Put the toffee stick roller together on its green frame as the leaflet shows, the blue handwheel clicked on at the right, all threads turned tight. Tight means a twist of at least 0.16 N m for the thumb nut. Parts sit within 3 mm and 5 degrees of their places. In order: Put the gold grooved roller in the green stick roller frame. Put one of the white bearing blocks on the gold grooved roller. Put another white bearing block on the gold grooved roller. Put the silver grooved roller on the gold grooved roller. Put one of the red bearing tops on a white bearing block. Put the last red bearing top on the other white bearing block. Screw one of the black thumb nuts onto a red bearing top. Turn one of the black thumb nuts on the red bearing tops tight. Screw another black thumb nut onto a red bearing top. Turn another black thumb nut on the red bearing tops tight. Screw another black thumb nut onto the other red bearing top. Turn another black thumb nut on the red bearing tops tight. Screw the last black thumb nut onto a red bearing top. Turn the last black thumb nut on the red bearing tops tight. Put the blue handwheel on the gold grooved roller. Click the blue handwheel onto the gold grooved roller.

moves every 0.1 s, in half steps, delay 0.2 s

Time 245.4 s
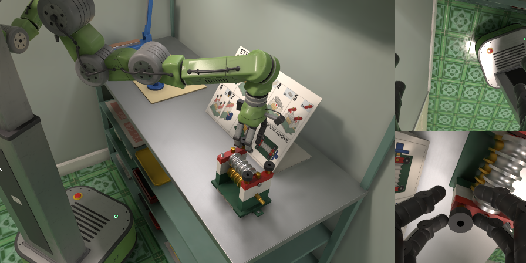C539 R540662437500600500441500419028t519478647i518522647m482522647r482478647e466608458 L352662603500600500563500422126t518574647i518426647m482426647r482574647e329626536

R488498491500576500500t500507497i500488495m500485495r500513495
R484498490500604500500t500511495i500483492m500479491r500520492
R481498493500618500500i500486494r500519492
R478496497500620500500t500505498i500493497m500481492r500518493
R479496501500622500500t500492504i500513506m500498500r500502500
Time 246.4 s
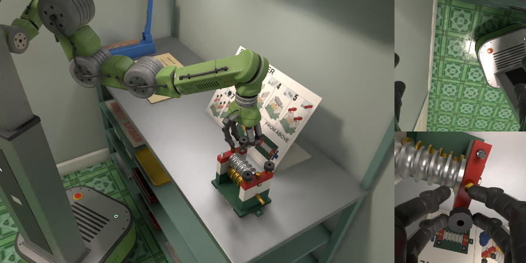C539 R533662437500600500433501574018t519483646i518517646m482521647r482479647e462619459 L352662603500600500563500422126t518574647i518426647m482426647r482574647e329626536

R494500517502620500500m500494499r500506499e498500508
R500500516500620500500e503500507
R502498517500620500500m500493498r500507498e504498507
R507498514502620500500e509498504
R509500512502622500500m500492497r500508497e510496502
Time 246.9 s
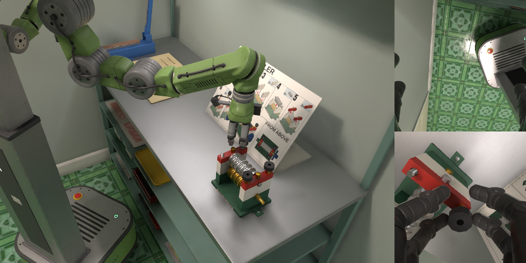C539 R532662441500600499537500593020t519482646i518518646m482521648r482479648e461622461 L352662603500600500563500422126t518574647i518426647m482426647r482574647e329626536

R512498509500622500500e514502501 Le500498500
R513498505500620500500r500509497e516504500 Le500496500
R516498502500620498500m500491497e517504498
R515498497500620498500r500509497e517500496 Le500498500
R514498495500620498500m500490497r500510497e518506494 Le500496500
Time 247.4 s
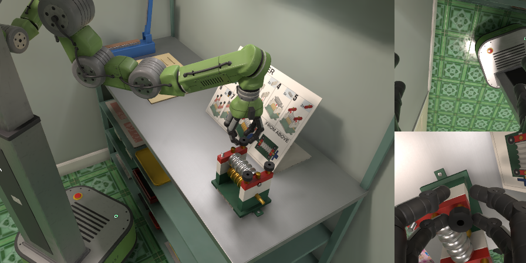C539 R536662444499600500600501507020t519482646i518518646m482521647r482480647e464622462 L352662603500600500563500422126t518574647i518426647m482426647r482574647e329626535

R512498491500622498500e518510492
R511496488500614498500r500511497
R504496491500570498500m500489497
R501496496500526498500
R498498500500504500500m500489497r500512496
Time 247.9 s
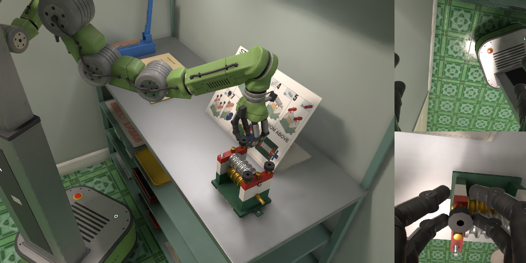C539 R540662442500600500555500417020t519482646i518518646m482520647r482479647e469623460 L352662603500600500563500422126t518574647i518426647m482426647r482574647e329626535

Rm500488497
Rr500513496
Rt500496500i500504500m500491496r500510496
Rt500491500i500509500m500497497r500504497
Rt500492500m500498497r500503497
Rm500499497r500502497
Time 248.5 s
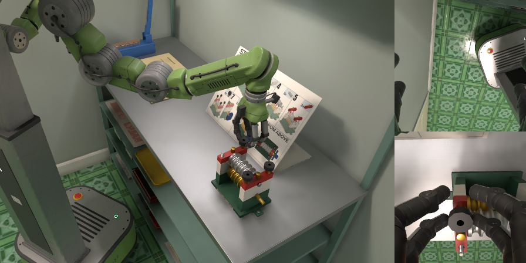C539 R540662442500600500551500414021t519481646i518518646m482520647r482480647e469624460 L352662603500600500563500422126t518574647i518426647m482426647r482574647e329626535

Rm500500498r500501498
R498496500500498500500m500500499r500500499
R496496501500490500500m500501500r500499499
R491496504500452500500m500502501r500499500
R488498509500412500500m500503501r500498501
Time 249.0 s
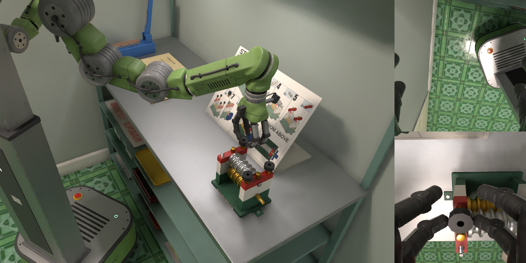C539 R540662442500600500552500415037t519474646i518526646m482522645r482478645e469624460 L352662603500600500563500422126t518574647i518426647m482426647r482574647e329626535

R484498508500392500500m500504502r500496502
R480498506500386500500
R479498503500384500500
R480498499500384500500
R481498495500384500500
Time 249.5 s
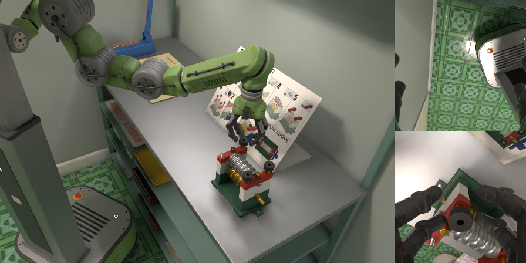C539 R538662444500600500597500474037t519474646i518527646m482525646r482475646e466622461 L352662603500600500563500422126t518574647i518426647m482426647r482574647e329626535

R481500491500384500500
R484500488500384500500e484474498 Le500502500
R487498487500386502500
R489496485500386502500
R492500484500386500500
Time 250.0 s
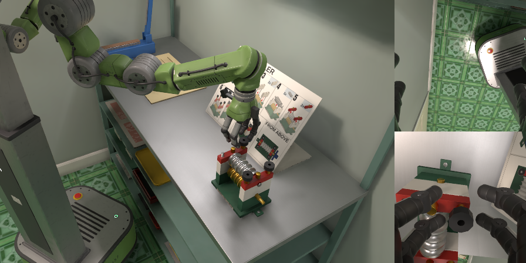C539 R533662442501600500568500573037t519474646i518527646m482526647r482474646e460618462 L352661603500600500563500422126t518574647i518426647m482426647r482574647e329626535

R498498481500384500500
R500498482500384500500
R504496482500384500500
R506496485500386498500e508490494
R509498488500386498500e512500495
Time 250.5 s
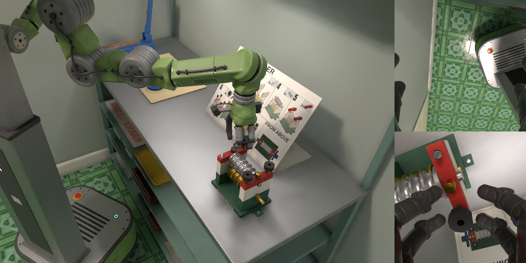C539 R532662438500600500468500595037t519474646i518527646m482526647r482474646e460611460 L352662603500600500563500422126t518574647i518426647m482426647r482574647e329626535

R512498491498384500500e514500495
R514496493498384500500e515498495
R515498497500384498500e515496497
R514498501500384498500e515498497
R513498505500384500500e515500499
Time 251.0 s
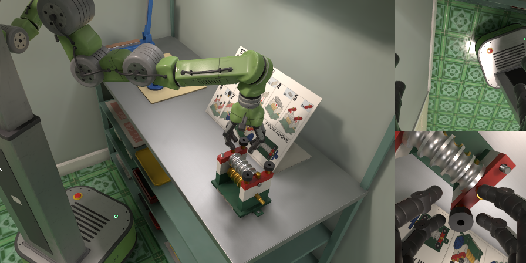C539 R536662435500600500401500517037t519474646i518527646m482526647r482474646e463609458 L352662603500600500563500422126t518574647i518426647m482426647r482574647e329626535

R511498507500386500500e512496503
R510496509500394498500e510502502 Le500498500
R504496507500432498500e505506503
R500498502
hold
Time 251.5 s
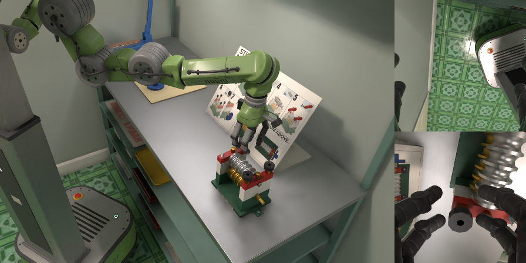C539 R540662437500600500436500423037t519474646i518527646m482526647r482474646e467609458 L352661603500600500563500422126t518574647i518426647m482426647r482574647e329626535

R496498499500500500500
hold
R498498500
Rt500502500i500498500m500497500r500502500
Rt500508500i500492500m500495500r500508500
Rt500510500i500490500m500495500r500510500
Rt500505500i500496500m500495500r500505500
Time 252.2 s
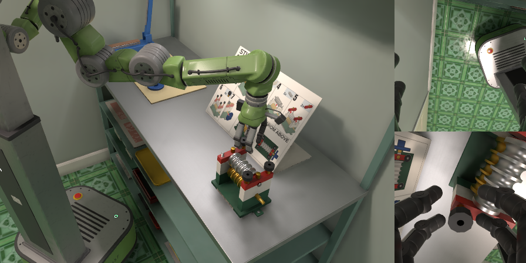C539 R540662437500600500445500416037t519474646i518526646m482526647r482474646e467609458 L352662603500600500563500422126t518574647i518426647m482426647r482574647e329626535

R496498499500502500500t500504500i500495500m500495500r500499500
R497498497500506500500t500502499i500497499m500495498r500505498
R497500497500518498500t500510496i500485495m500484494r500517494
R491498494500558498500t500518492i500475488m500473487r500530487
R486498490500598500500t500520490i500472485m500467484r500534483
